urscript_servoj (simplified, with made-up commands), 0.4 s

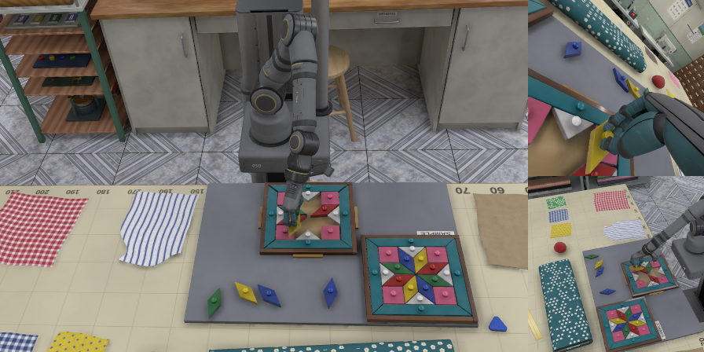R joints -83 21 -67 125 -18 20 61, 463 86 74, 0 0 -100, 92 -39 0, 7, tips 13 29 105, 21 49 106, 6 50 106. Torso joints 540. Base. Camera 1477 152 1270, -70 -9 -71, -6 100 -7
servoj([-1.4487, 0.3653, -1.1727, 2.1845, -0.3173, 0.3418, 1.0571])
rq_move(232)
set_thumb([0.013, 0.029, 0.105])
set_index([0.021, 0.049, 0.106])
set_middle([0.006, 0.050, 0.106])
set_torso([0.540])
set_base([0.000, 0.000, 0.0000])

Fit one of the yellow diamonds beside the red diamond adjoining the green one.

servoj([-1.5226, 0.4400, -1.1697, 2.2100, -0.2868, 0.3359, 1.1591])
rq_move(255)
set_thumb([0.013, 0.036, 0.103])
set_index([0.020, 0.045, 0.105])
set_middle([0.006, 0.047, 0.105])
set_base([0.000, 0.000, -0.0001])
